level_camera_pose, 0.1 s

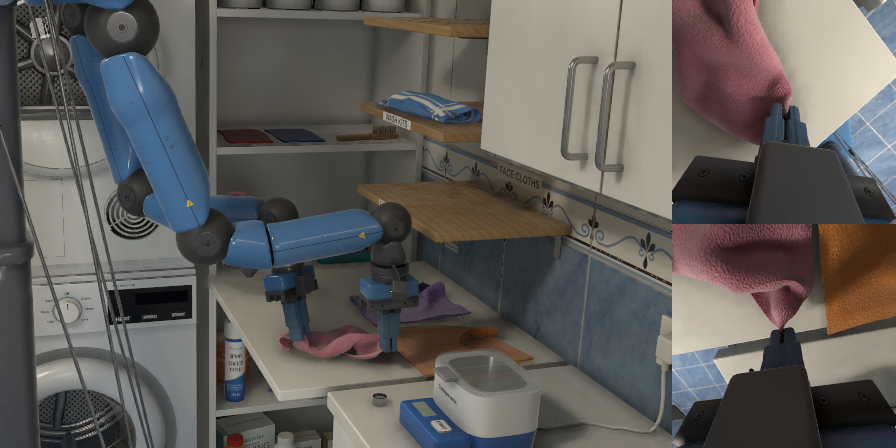R 115 618 1544, 3 100 1, 95 -3 31, 3. L -46 633 1617, 21 97 -14, -62 2 -78, 7. Base. Camera 677, 1 25 97, 100 -3 0
R529654636503600501595497531003 L488658654521597486438502422007 B500500500

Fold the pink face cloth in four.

R528650637507600502595492532005 L488653658522597488433506426007
